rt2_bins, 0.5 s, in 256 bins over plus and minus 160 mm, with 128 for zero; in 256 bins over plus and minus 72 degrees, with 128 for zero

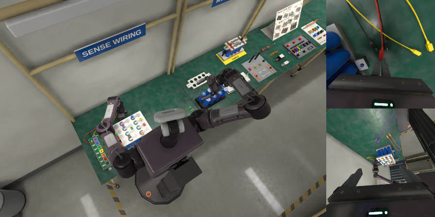R 267 -419 448, 23 63 -74, -94 34 0, 110. L 540 68 34, -3 -6 -100, 92 -38 0, 4. Base. Camera -115 204 1560, 33 -27 -91, -53 -85 7

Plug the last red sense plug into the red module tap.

0 128 128 128 128 128 128 0 142 92 128 128 128 161 255 128 128 128
